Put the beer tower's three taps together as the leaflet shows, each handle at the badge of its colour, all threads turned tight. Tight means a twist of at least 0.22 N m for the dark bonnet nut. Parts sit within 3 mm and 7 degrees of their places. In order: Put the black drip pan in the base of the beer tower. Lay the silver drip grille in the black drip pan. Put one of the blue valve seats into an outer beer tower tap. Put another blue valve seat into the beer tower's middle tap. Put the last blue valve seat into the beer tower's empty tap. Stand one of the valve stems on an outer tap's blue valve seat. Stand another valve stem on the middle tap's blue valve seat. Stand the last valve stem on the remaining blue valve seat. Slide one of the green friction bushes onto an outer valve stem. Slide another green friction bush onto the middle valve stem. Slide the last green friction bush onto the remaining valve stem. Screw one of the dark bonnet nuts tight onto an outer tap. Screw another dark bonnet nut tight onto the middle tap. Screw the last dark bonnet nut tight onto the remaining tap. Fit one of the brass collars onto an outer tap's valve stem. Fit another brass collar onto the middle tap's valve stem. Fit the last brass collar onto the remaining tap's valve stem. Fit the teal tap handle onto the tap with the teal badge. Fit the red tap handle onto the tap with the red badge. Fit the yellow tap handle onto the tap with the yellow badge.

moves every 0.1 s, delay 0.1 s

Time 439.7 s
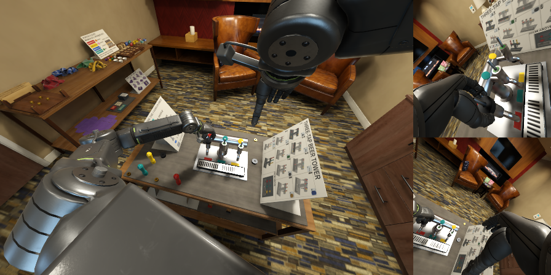C551 R529553315500600500550500587081t513490603i518589604m503590605r489590602l476588586e569488242 L499642363500600501419500441031t513484605i520439606m505441606r491466556l482467550e414591315

Lt499500500i500506500
Lt501489498i499505499m500508498r500500499l500500499
Lt502478494i498510497m500513496r500500497l500500498
Lt503472490i498513495m500516494
L500499498499506500500t502476492i498512496m500513495l501500498
L500498498499513500500t502477493r500500498l501500498
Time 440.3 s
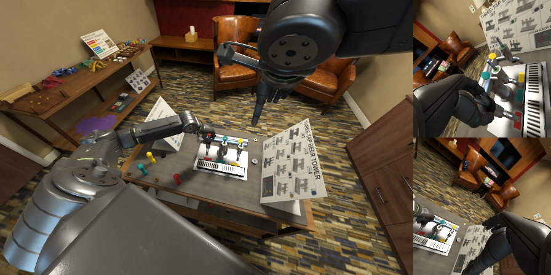C551 R529553315500600500550500587081t513490603i518589604m503590605r489590602l476588586e569488242 L499642363500600501419500442027t513481604i521442605m505442605r491467553l482467548e414590315

L501498498499518500500r500500498
L501498498500519500500t501476492m500514495r500500498l500500498
L500498498500518500500t501474491i498513496r500500498l500500498
L500498498500518500500r500500498
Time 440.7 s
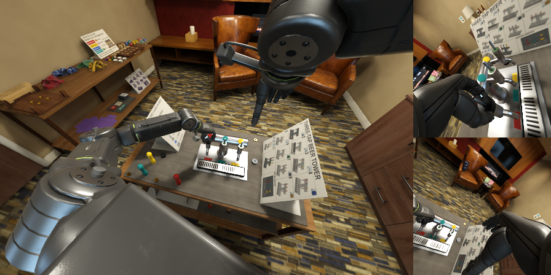C551 R529553315500600500550500587081t513490603i518589604m503590605r489590602l476588586e569488242 L499642363500600500408500460027t514481604i520441605m505442605r492467551l482467546e414588317

L500498498500518500500r500499498l500500498
L501499498500519500500t501473490i498515496m500515494r500499498l500499498
L501498498500519500500
L500498498500520500500r500499499
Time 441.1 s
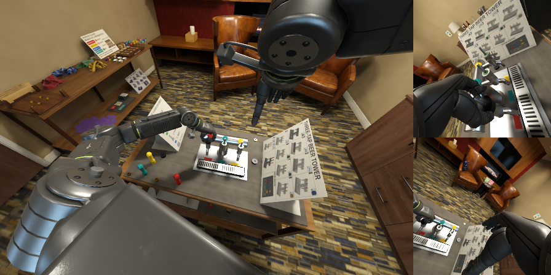C551 R529553315500600500550500587081t513490603i518589604m503590605r489590602l476588586e569488242 L499642363500600500402500482027t514481604i520442605m505442605r492466548l482466544e417588318

L500498498500520500500l500499499
L500498498500521500500
L500498498500521500500
L500498498500522501500r500499499
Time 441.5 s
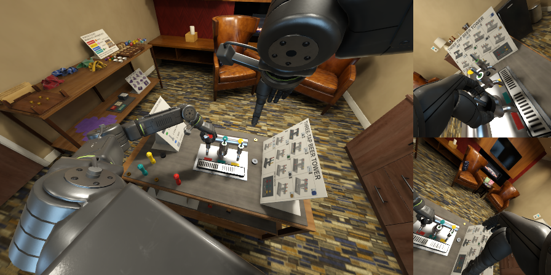C551 R529553315500600500550500587081t513490603i518589604m503590605r489590602l476588586e569488241 L499642363500600500400500507027t514481604i521441605m505442605r492465548l482465543e420589320

L500498498500520501500
L500499498500517501500
L500498498500510500500t501471490i498515495m500516494
L500498497500505500500t502469488i497517495m500517493
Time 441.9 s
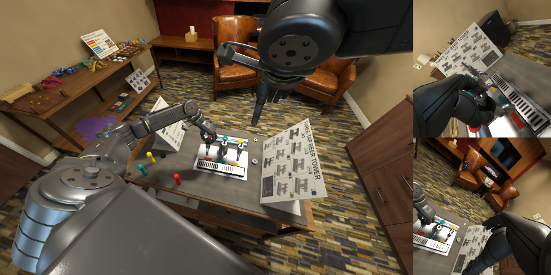C551 R529553315500600500550500587081t513490603i518589604m503590605r489590602l476588586e569488241 L499642363500600500405500531027t514481604i521441605m505442605r492464547l482465542e425590322

Li497517494
Lt501468487
hold
Lt501474491i498513496m500514495
Lt500490498i499505499m500506499
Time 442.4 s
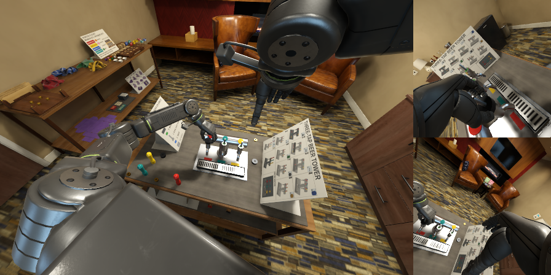C551 R529553315500600500550500587081t513490603i518589604m503590605r489590602l476588586e569488241 L499642362500600500406500533027t514481604i520441605m505442606r492464547l482465542e425590322

L500498498t500501500i500499500m500499500
Lt500501500i500499500
Lt500501500i500498500m500498500
Lt500501500i500498500m500498500
Lt500505500i500496500m500496500r500500501l500500501
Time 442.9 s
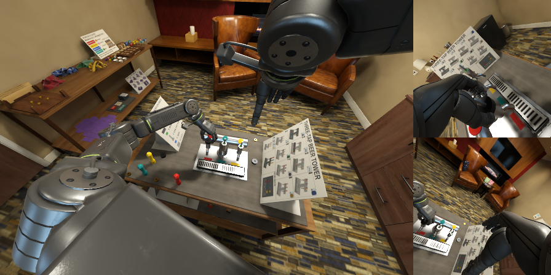C551 R529553315500600500550500587081t513490603i518589604m503590605r489590602l476588586e569488242 L499642363500600500406500533032t514484605i520439605m505439606r492464547l482465542e425590323

Lt499509500i500491500m500490499r500500503l500501503
Lt499510500i500489500m500489499r500501503l501503503
Lt499506500i500493500r500502505l500501503
Lm500497500r500500503
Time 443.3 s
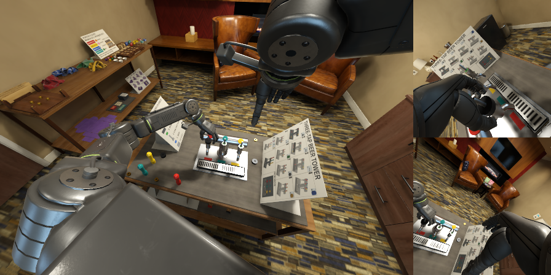C551 R529553315500600500550500587081t513490603i518589604m503590605r489590602l476588586e569488242 L499642363500600499406500533053t513493605i520428606m505428605r492466551l482467546e425590322

Lr500500503l500500502
hold
Lr500500502
Ll500500501
Ll500500501
L500499498500498500500r500501501l500500501
